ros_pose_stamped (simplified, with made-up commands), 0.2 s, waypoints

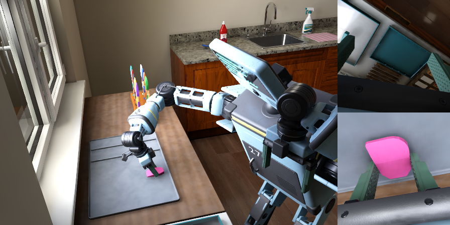R 410 -386 21, -39 13 -91, -33 -94 0, 47. L 353 238 385, 0 0 -100, 0 100 0, 110. Base. Camera 908 603 903, -45 -76 -47, -84 54 -6
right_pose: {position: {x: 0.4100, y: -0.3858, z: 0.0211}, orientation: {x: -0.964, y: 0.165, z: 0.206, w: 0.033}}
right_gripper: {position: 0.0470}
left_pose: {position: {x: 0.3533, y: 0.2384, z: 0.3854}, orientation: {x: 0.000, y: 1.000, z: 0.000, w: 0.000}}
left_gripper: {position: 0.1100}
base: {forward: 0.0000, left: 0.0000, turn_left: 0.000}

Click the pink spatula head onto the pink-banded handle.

right_pose: {position: {x: 0.4100, y: -0.3858, z: 0.0361}, orientation: {x: -0.964, y: 0.165, z: 0.206, w: 0.033}}
right_gripper: {position: 0.0374}
base: {forward: 0.0000, left: -0.0001, turn_left: 0.000}
